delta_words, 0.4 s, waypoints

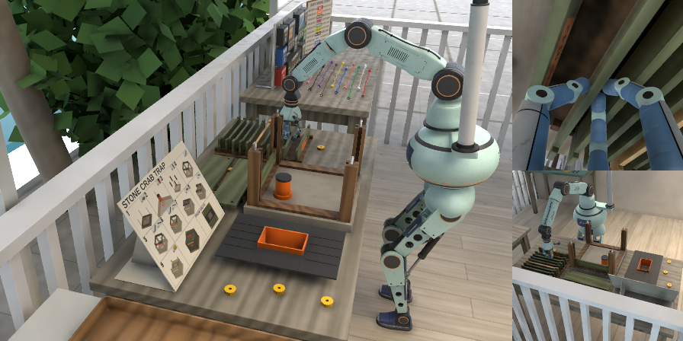R 170 886 1988, 0 100 0, -96 0 27, 12, tips 0 -19 147, 13 7 147, -7 6 148. Base. Camera 951, 1 47 88, 100 -3 0

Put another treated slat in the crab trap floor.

R up 15 close 12t500517491i481488487m519487485 B500500500
